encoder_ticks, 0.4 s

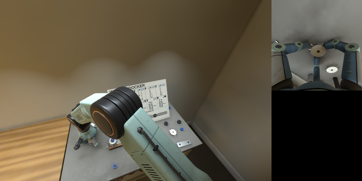R joints -38 44 84 -6 46 11, 438 356 863, -1 0 -100, 86 51 -1, 47, tips 0 -32 135, 27 15 134, -27 15 134. Torso joints 273. Base. Camera 54 183 1534, 74 -24 -63, -30 -95 0
1620,2550,2999,1976,2577,2172,47,0,-32,135,27,15,134,-27,15,134,273,0,0,2048

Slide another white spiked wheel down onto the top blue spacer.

1620,2556,2999,1975,2570,2172,42,0,-25,133,24,14,133,-29,17,134,273,0,0,2048
